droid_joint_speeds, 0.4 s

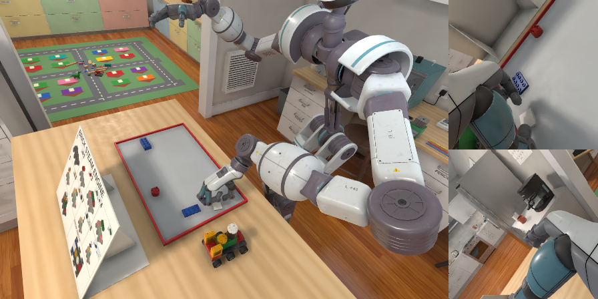R joints 17 59 31 127 -108 51 -91, 629 -411 457, 53 81 -25, 82 -57 -9, 119, tips 21 -14 152, 30 130 154, 6 130 155. L joints 97 61 -108 131 24 -81 85, 558 255 28, -1 23 -97, -100 -7 0, 24, tips 24 -27 133, 25 -88 135, 9 -55 93. Torso joints 488. Base. Camera 766 741 783, -29 -68 -67, -95 30 10

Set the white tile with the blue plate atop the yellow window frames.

[0.00, 0.00, 0.00, 0.00, 0.00, 0.00, 0.00, 0.00, 0.000, 0.000, 0.000, 0.000, 0.000, 0.000, 0.000, 0.000, 0.000, -0.08, -0.04, -0.01, -0.06, -0.08, 0.03, 0.03, 0.80, 0.000, 0.000, 0.000, 0.000, 0.000, 0.000, 0.000, 0.000, 0.000, 0.000, 0.000, 0.000, 0.000]
